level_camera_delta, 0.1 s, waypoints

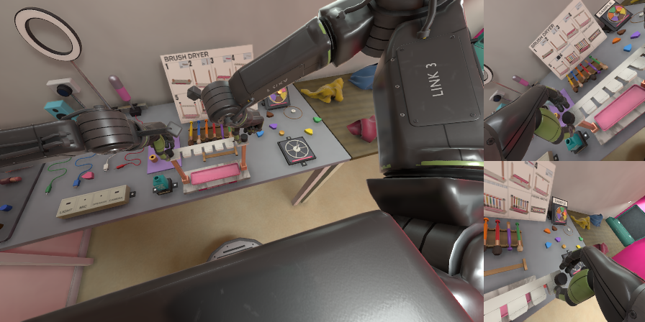R 6 398 366, 0 100 0, 57 0 82, 34, tips 15 22 124, 23 71 125, 6 72 125, -10 40 66, -22 39 59. L -228 399 301, 0 100 1, 13 1 -99, 34, tips 15 -22 125, 24 -72 126, 7 -72 125, -10 -40 66, -22 -39 60. Base. Head -16 56. Camera 624, 0 83 55, 100 0 0

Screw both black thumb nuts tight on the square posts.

R500500500500500500501t500500500i500500500m500499500r500500500l500500499 L500500500500500500498t500498500i500502500m500501500r500500499l501500499 B500500500 E502500
